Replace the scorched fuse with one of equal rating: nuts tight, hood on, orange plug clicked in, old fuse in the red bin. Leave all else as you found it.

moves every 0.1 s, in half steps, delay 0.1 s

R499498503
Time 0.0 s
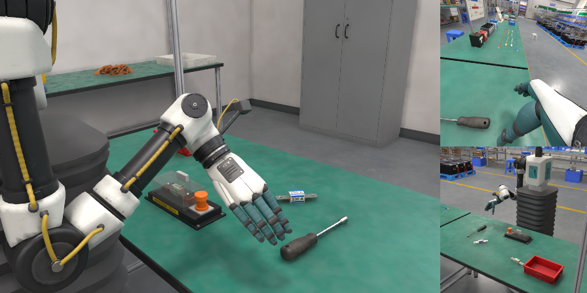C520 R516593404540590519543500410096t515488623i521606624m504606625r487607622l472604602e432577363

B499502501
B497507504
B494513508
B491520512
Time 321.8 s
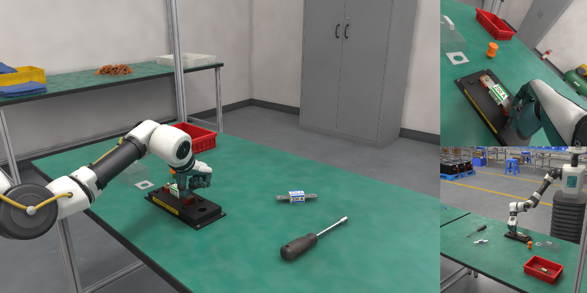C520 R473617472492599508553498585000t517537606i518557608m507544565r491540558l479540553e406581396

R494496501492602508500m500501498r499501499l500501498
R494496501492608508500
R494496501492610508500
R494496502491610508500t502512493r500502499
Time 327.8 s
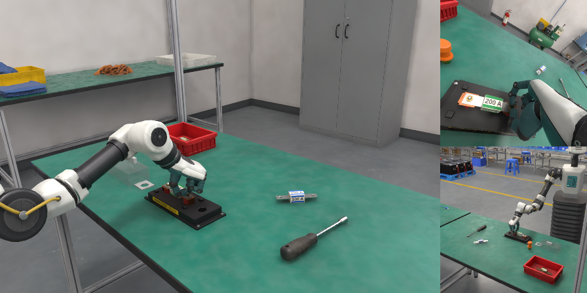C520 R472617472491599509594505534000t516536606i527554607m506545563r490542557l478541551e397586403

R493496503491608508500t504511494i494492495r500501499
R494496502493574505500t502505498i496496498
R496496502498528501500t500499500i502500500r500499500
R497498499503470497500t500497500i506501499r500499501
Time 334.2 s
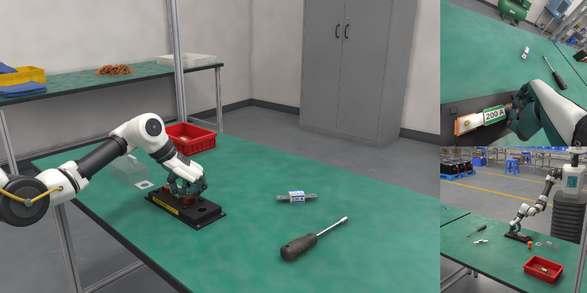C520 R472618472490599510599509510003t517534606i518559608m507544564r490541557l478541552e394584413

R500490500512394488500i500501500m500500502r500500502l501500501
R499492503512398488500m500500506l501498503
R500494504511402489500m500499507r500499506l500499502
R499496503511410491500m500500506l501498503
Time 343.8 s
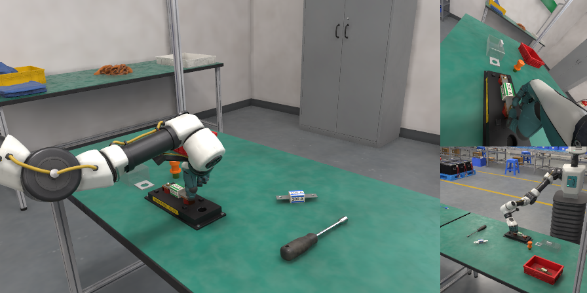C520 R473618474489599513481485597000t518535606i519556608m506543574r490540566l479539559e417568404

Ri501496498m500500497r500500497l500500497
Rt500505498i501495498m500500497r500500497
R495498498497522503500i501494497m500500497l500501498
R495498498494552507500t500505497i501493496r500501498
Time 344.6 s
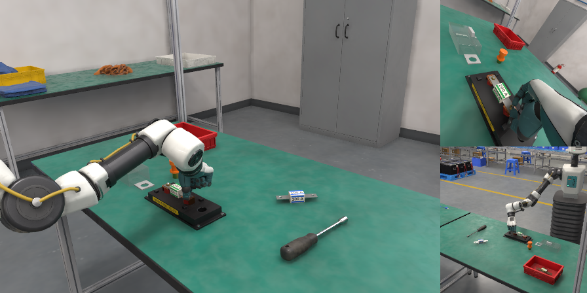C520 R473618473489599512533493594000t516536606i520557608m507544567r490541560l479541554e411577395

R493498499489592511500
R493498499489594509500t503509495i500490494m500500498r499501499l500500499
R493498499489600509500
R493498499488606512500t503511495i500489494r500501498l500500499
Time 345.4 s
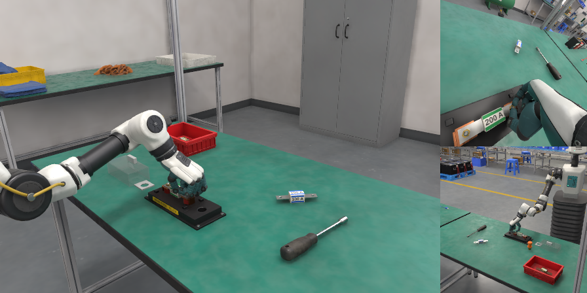C520 R472618472488598512596515478000t517536607i520556608m507544564r490543557l478541552e394582416

R499496503505470496500t500497499i499503500m500500501
R501496502511422489500t500497500r500500501
R500494500513400486500
R499492498513394486500t500500501i499502500m500500502r500499502l500500501
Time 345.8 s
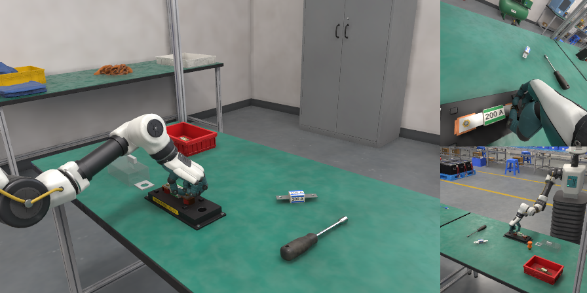C520 R472618472488598512599511511003t517533606i519558608m507544565r490543558l478541553e395584412

R500492500513396486500m500499505r500498503l501498503
R501492502514404487500t501500500m500500506r500499504l500499503
R502492504514408487500m500500506r500499505l500500503
R501494502514412487500m500499503r500499503l500500502
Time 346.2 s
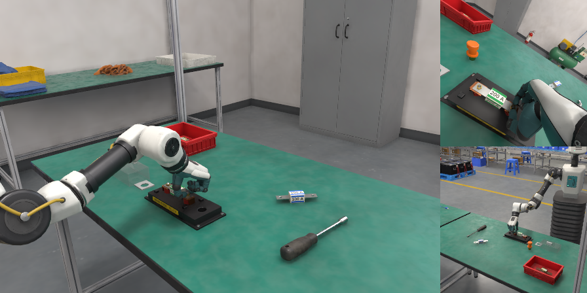C520 R472618473488599512564499577004t517533607i518560608m507544570r490541562l478540556e402584397

R499494503512416488500t500505500i500496501m500500503r500499503l501499503
R498496501511420491500i500495500
R498496501509426492500i500495500
R499496503509432492500t500499499i500498499
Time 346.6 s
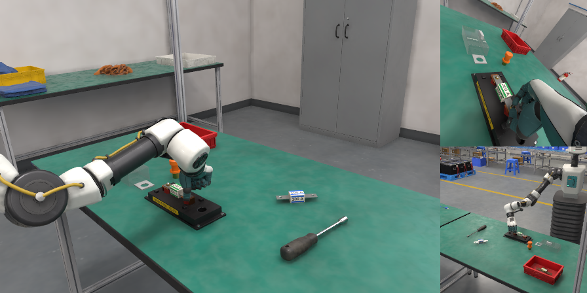C520 R473618473488599512507488599000t517536607i518558609m507544574r490540566l479539559e412575397

R496496502507456495500t500501497i501496497m500500499r500500499l500500499
R496496500501488497500t500502498m500500497r500501498l500500498
R497496497496526502500i501496498r500500497
R496498495494556507500t501504499m500500497r500500497l501501498
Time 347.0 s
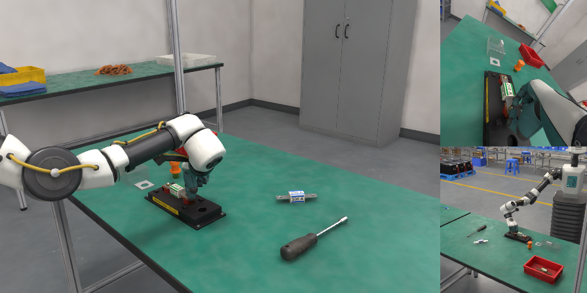C520 R473618474488599513485486598000t517535606i519556607m507544572r490541564l478539558e417567404

R496498495493572509500r500500498
R496498495491580510500t501505498i500495498m500500498r500501498l500501498
R494498496489582511500i501494498m500500498r500501498
R495498498489586511500t501505497i501494497
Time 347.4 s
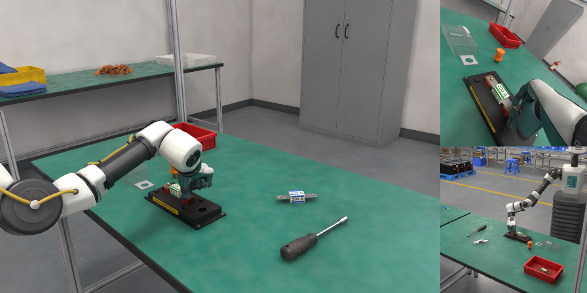C520 R473618473488598513538493592000t517536606i518557608m507544569r490541562l479540556e410578394

R495498498489592511500t501506497i501493496m500500498r500501498l500500499
R493498499489596511500i501493496
R493498499488602512500t501508496i501492496m500500498l501500499
R493498499486608513500r500500499l501501499
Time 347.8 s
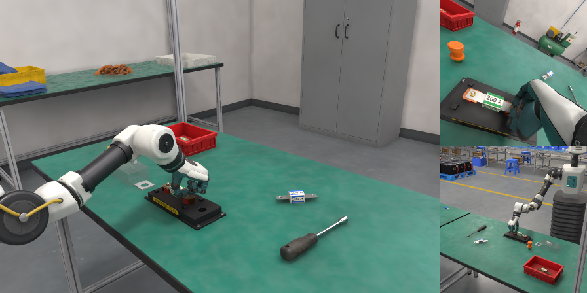C520 R473618472488598513588505547000t517536606i519556607m507544567r490542560l478540554e400585399

R494498501486608513500t501509495m500501498l500501498
R493496503488598512500t501507496i501494497m500500499l500500499
R494496502492560508500t500502499i500498499m500500501l500499500
R496496502500510500500t500499500i500501500r500500501l500499501
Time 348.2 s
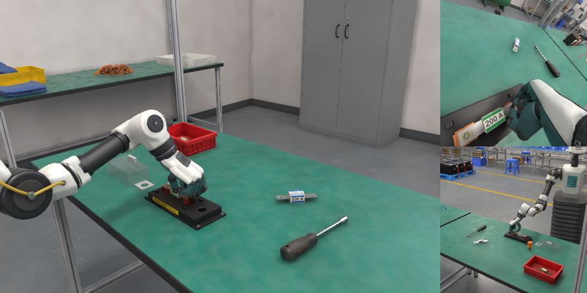C520 R472618472488598513596515476000t517536606i519556607m507544565r490542559l478541553e394582417

R498496501508454492500t501497500i500503500
R500496500511414489500
R502492499513398486500t500499500
R503492501515394485500m500500501l500500501
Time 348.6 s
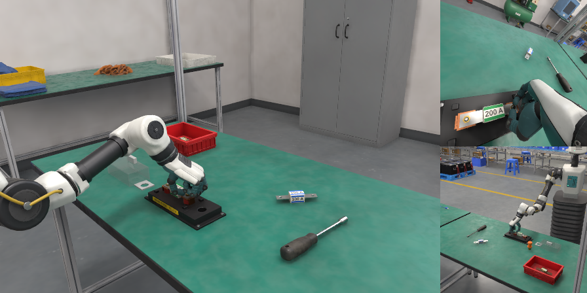C520 R472618472487598513598511517003t518533606i519559607m507544567r490542560l478540554e395585411

R501492502515398485500i500501500m500499504r500499503l500500502
R501492502513404486500m500499505r500498503l500500503
R499494503514408487500m499500505r500498503
R499494503514412487500r500500502
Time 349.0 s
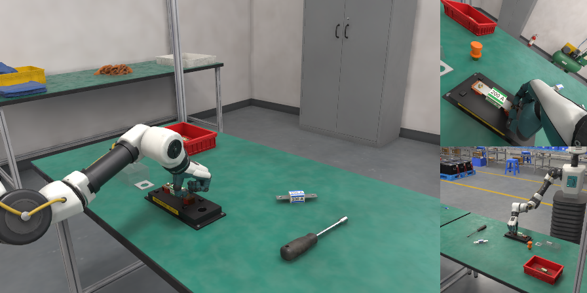C520 R472618473488598512560498580002t518534606i519560607m507543571r490540562l478540556e403583396

R501494502512416488500t500505500i500496500m500500502r500500503l501499503
R500494500511424491500
R500496500509428492500t500499500i500496500m500500501
R499496503509436492500t500500499i500498499
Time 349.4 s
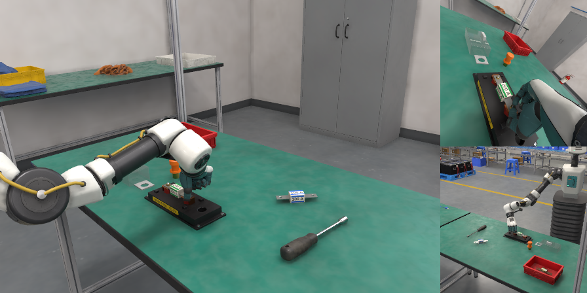C520 R473618473488598513504487599000t518536607i518558608m507543574r490540566l479539559e413574397

R496496502507462495500t500502498i501497498m500500499r500501499l500500499
Ri500497498m500500497r500501498l500500498
Rt500503499r500500497l500500497
Rt500503499m500500497r500500497
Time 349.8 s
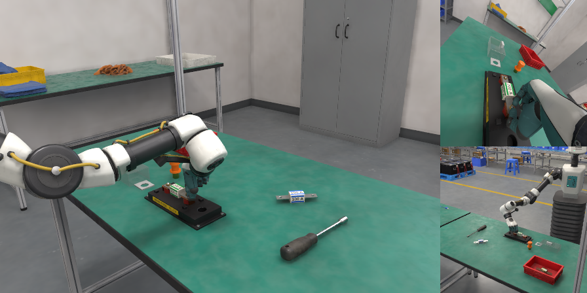C520 R473618474488598514481484597000t518536606i519557607m506543572r490541564l479539558e418566405

R495496498498506501500t501504499i501496499l500501498
R497498497495532504500t501504498i501495498m500500498r499501498
R497498497492558508500t501505498m500501498l500501498
R494498496491570508500t501506497i501494497r500501498
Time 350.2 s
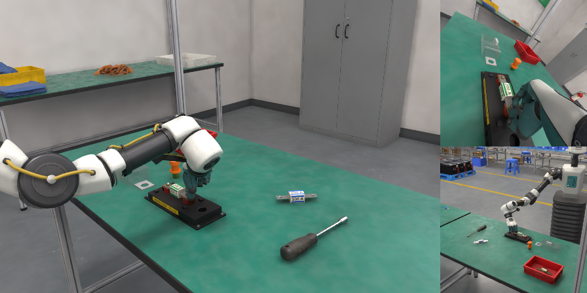C520 R473618473487598513496486599000t518536606i519557607m506543569r490541561l478540556e416569402

R494498496491578510500t501507497m500500498
R495498498491582510500t501507496i501493496l501500499
R495498498489586511500t501508496i501492496m500500498r500500499
R493498499489590511500
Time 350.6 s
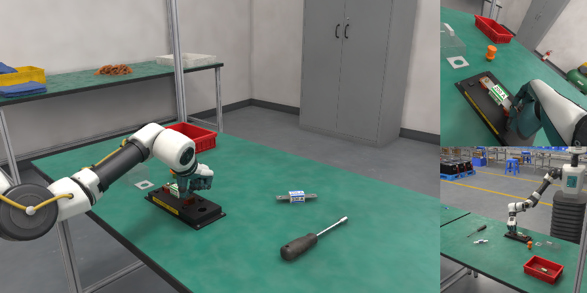C520 R473618473487598513552495585000t517536606i519557607m507544567r490542560l479540554e408580394

R493498499488596512500t502509495i502491496r500501498l500501499
R493498499487602514500
R494498501487606514500t502511494i502490495m500501498l500501499
R493498503486610513500
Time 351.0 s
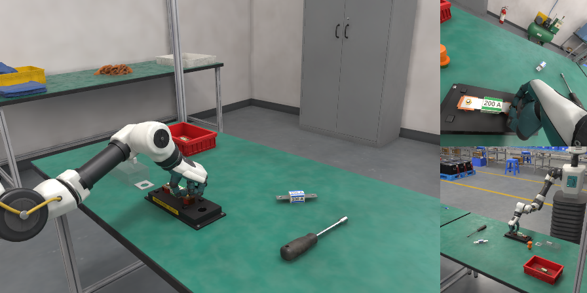C520 R472618472487598514595509529000t518536606i519556607m506544566r490542558l478541553e398586403

R493496503487600510500t501509495i501493496m500500499l500500499
R495496504492560508500t500503499i500498499m500499501l500499500
R497496503498508501500t500499500i500501500l500500501
R499496503506454493500t501497500i500503500m500500501l500500501
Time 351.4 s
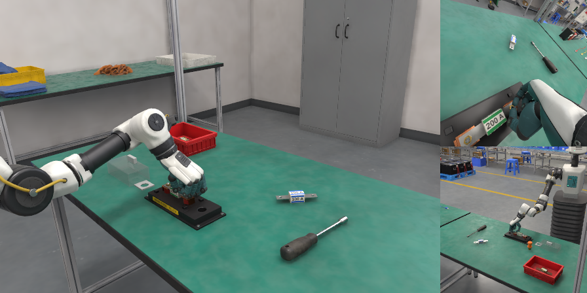C520 R472618472487598514595516474000t517536607i519556607m507544565r490542558l478541552e395581418

R501496502512414488500
R502494499515396485500
R502492499515394485500
R500492500515400485500i500501500m500499504r500498503l501499502
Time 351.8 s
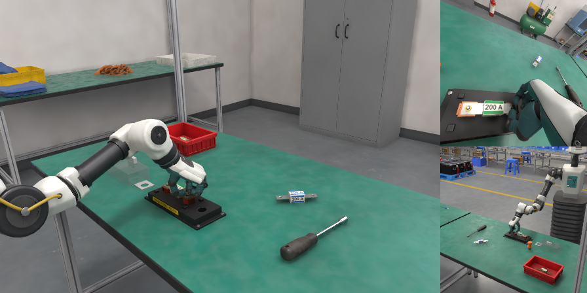C520 R472618472487598513593508537003t518533607i519559607m506544565r490542558l478541553e397585406

R499492503515404485500i499501501m500500506r500498504l501498503
R499492503514408487500t499500500m500500506r500499503l500499502
R501494502514414487500m500500504r500500502l500500502
R501494502514418487500t499505500i500495500m500500503r500500505l500500504
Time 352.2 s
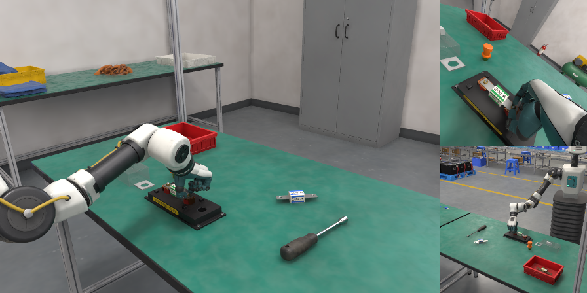C520 R472618473487598513546495589004t518533607i518560608m507544572r490541561l478540556e406582394

R499496503511424491500t500505500
R499496503509428492500i501494500
R498496501509436492500t500501499i500497498
R496498502507462495500t500502498i501496497m500500498r500500498l501500499
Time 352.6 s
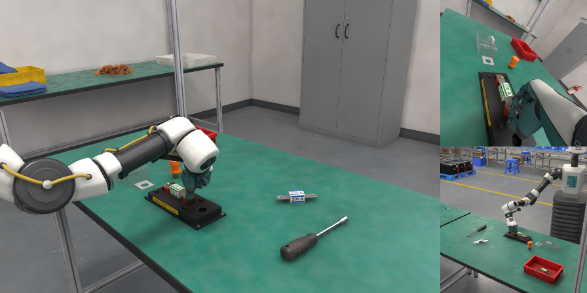C520 R473618473487598513491485599000t518536607i518557609m507544574r490541566l478539559e415571400

R496498500502496499500m500500497r500500497l501500498
R496498495495532504500t500504498l500500497
R496498495491560508500i501496499m500500498r499500498
R496496495491572508500t501505498i501495498m500500498r499501498l500500498
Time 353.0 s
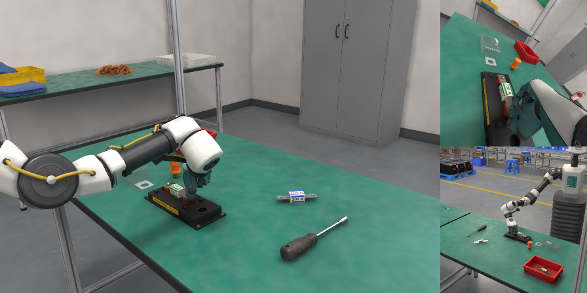C520 R473618473487598514497486599000t517536606i519557608m507544571r490541563l479540557e416570401

R496498495491578510500m500500498r500501498
R495498498489582511500t502506497i501493497m500500498r500501498l500501498
R495498498489588511500m500500498
R495498498489592511500t501507496i501492496r500500498
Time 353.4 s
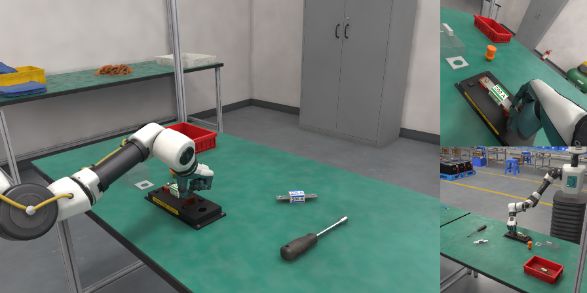C520 R473618473487598513554496584000t517536606i519557608m507544568r490541561l478540555e408580394

R493498499488596512500t501508495m500500498l501500499
R493498499487602514500
R493498499487608514500t501510495i501491496m500500498r500501499l500500499
R492496501486608513500
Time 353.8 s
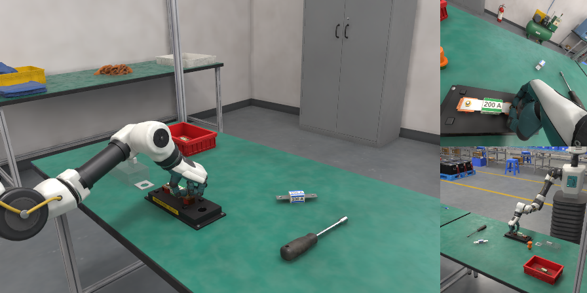C520 R472618472486598514596510527000t518536606i519556607m507544566r490541559l479540554e398585403

R493496503488598512500t501507496i501494497
R495496504492556506500t500502499i500499499m500500501r500499500
R497496503499504498500t500498500i500502500
R499496503508450492500t501497501i500503500
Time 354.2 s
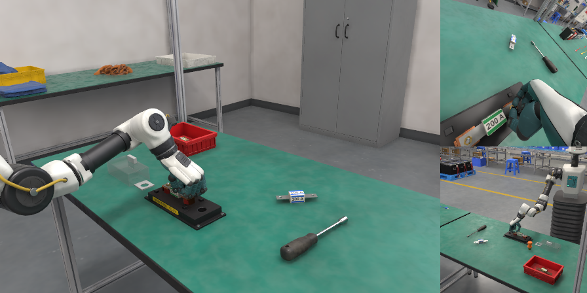C520 R472618472487598513595516474000t517536606i519557608m507544566r490542559l478541553e395581419

R500494500512412488500
R501494497515396485500t500499500
R502492499516392482500i500502500r500500501l501500501
R501492502515400485500m500500504r500500503l500500502
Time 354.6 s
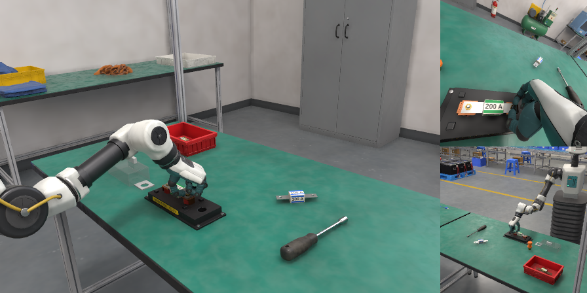C520 R472618472486598513592508538003t518533607i519559607m507544566r490541559l478540553e397586405

R501492502513402486500m500500505r500500504
R499494503514410487500m500500506l500500502
R499494503514416487500r500500502
R501494502512420488500t500505500i500496501m499500503r500499503l501499504
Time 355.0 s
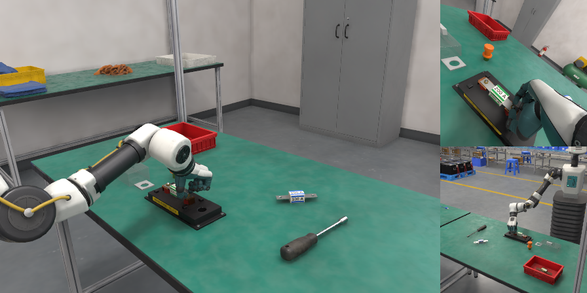C520 R472618473487598513545494589003t518534606i519560607m507544572r490541563l478540556e406581394

R501496502511426491500r500499503
R500496500511430491500t499499500i500495500
R499496503509438492500i500499499
R496498502505462496500t500502498i501496497m500500499r500500499l500500499
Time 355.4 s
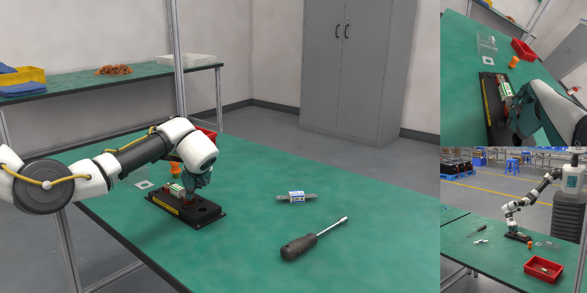C520 R473618473488598514492485598000t518536606i518558609m506544574r490540566l479539559e415571400

Rm500500497r500500498l500500498
Rr500500497
Ri500497499m500500497l500500498
R495496498498506501500t500503499i500496499r500501498
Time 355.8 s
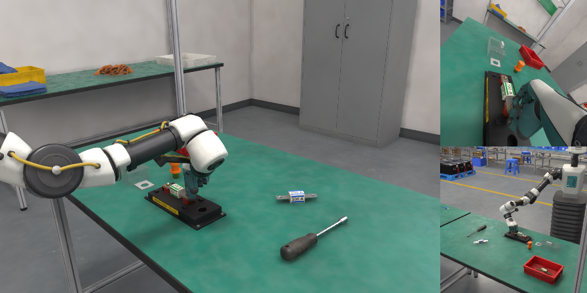C520 R473618474487598514481484597000t518536605i519557607m506544571r490540564l479539557e418566405

R495498498495532504500t501504498i501495498m500500498r500501498l500501498
R496498495492558508500t501505498i501494498m500500498
R496498495491570508500t501506497i501494497m500500498r500501498
R494498496491578510500t501507497i501493497m500500498l500500499
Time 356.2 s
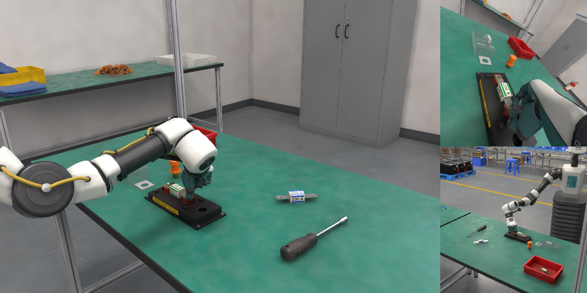C520 R473618473487598514509488599000t517536606i519556608m506544569r490541561l478540555e415572399

R494498496491582510500i502492496r499500498
R493498499489586511500t501508496m500500498l500500498
R493498499488592512500
R493498499488594514500t501509495i501490495m500501498r500501499
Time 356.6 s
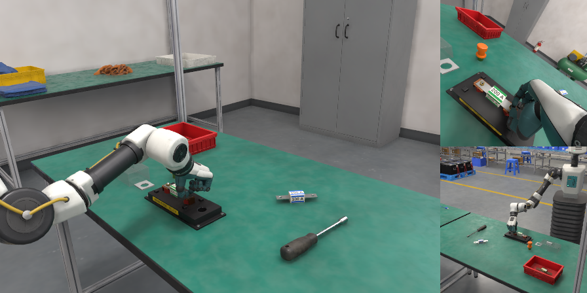C520 R473618472487598514566498576000t517536606i520557608m506544567r490541559l478540554e405582394

R491498499487602514500
R492498501487608514500t502511494i501490494r500501498l501501499
R492498501486610513500
R493496503486600513500t502508495i502492496m500500499
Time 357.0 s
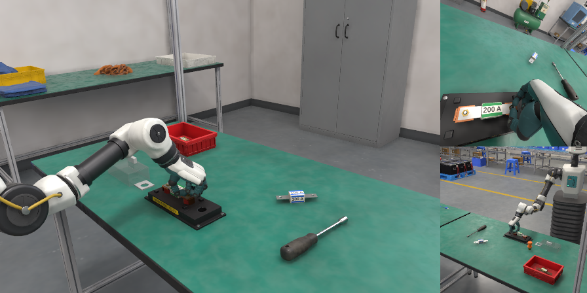C520 R472618472487598514599512509000t517536606i519556607m506545565r490542558l478541553e396585407

R495496504492560506500t500502499i500498499m500500499r500500501
R497496503498510501500t500499500i500501500m500500501l500499501
R499496503506454493500t501497500i499503500m500500501
R501494502512414486500
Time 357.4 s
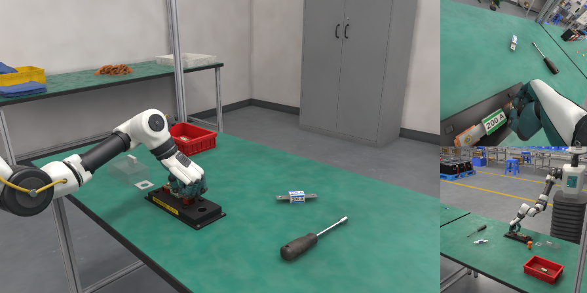C520 R472618472486598514597516480000t517535606i519557607m506545565r490542558l478541553e395581418

R499492498515396485500t500499500
R500492500515394485500i500502501m500500501r500500501l500500501
R501492502515400485500m500498503r500498503l500500502
R501494502515404485500m500499504r500498504l500500503
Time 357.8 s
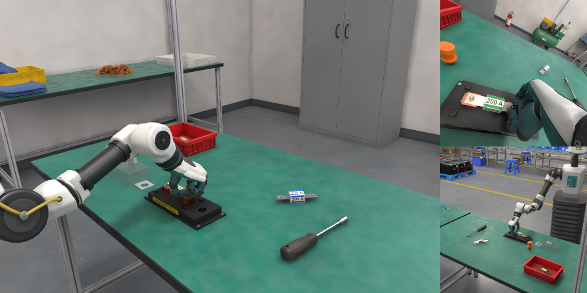C520 R472618472487598513584504554003t517534606i518559608m506544566r490542559l478540554e398585401

R501494502514410487500m500500506l500500503
R501494502512414488500m500500506r500499503
R499494503512416488500t500505500i500495500r500500504l501499503
R498494501513424490500l501499503
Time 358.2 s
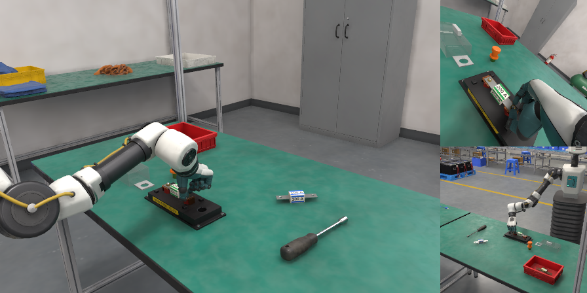C520 R473618473488598513532492594002t517534606i518560608m506543573r490540564l478540557e408579394

R500496500511430491500t500499501i500495500
R499498503509436492500t501501499i501497498
R496498502507460495500t501502498i501496497m500501499r500500498l500500498
R496496500502492499500t500504498i501496497m500500498r500500497
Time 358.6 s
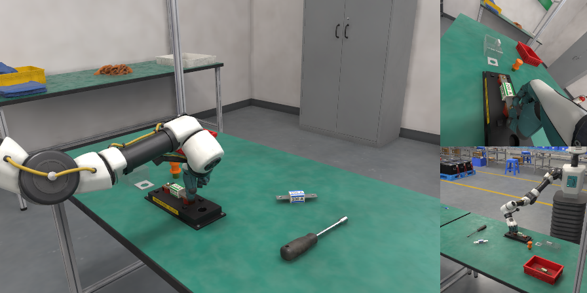C520 R473618474487598514483484597000t518535606i519556608m506543574r490540566l479539560e417568403

R496498495495528504500m500500497r500500497l500500497
R496498495492556508500i501495498m500500497r500501497
R496496495491570508500t501505498l501501498
R497496497489578511500t502506497i501494497m500500498r500501498
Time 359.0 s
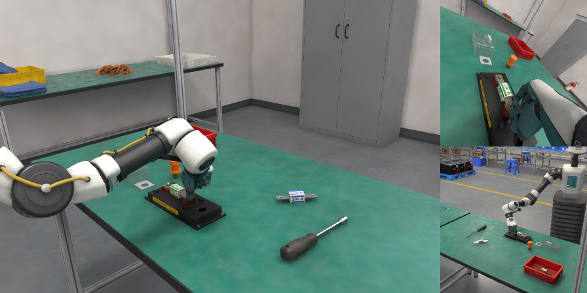C520 R473618473487598514509487599000t516536606i519557608m506543570r490541562l478539556e415572399

R497498497489584511500i501493497m500500498r500501498l500501498
R495498498489588511500
R493498499489592511500t502507496i501492496m500501498r500500498
R495498498488596512500
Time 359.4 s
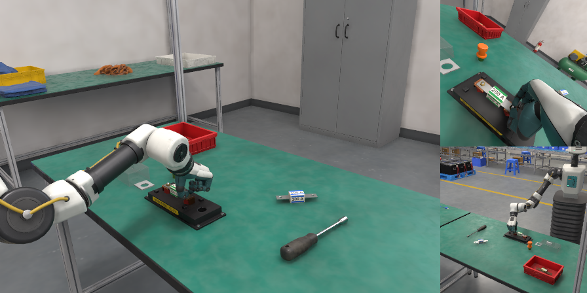C520 R473618473486598514566499575000t517536606i519556608m506544568r490542560l478541554e405582394

R495498498486602513500t502509496m500501498r500501498l501500499
R493496499486608513500i502491495m500500498
R492496501486610513500t503511495i502490495l500501498
R493496505488598512500t502507496i501493496l500500499
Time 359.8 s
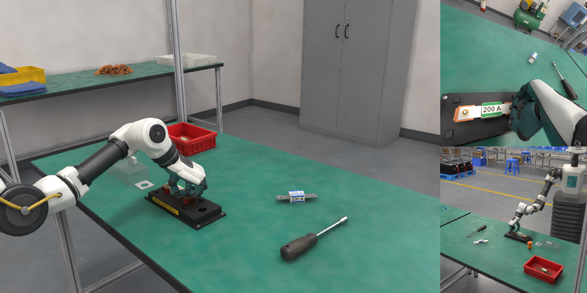C520 R472618472487598514599512508000t516536606i519556608m506544566r490542558l479541553e396585407

R495494504492558506500t501502499i500498499m500500501l500500501
R497494503498510501500t501498499i500502500r500500501
R499496503506456493500t500497499i499503500
R500494500512414486500t500497500
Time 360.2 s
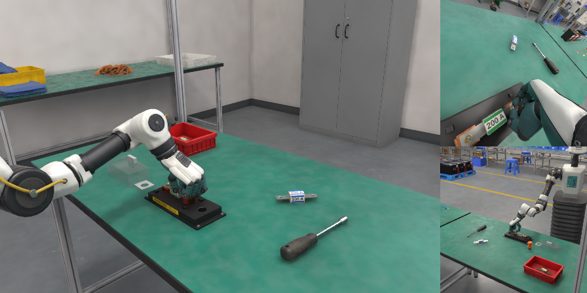C520 R472618472487598514597516480000t516535605i519557607m506544566r490542559l478541554e395581418

R501494497514396483500t500499501
R502492499515392485500i499502501m500500501r500499500
R501492502513398486500i500502500m500499503r500500502l500500502
R499492503515404485500t501500500m500498504r500500502
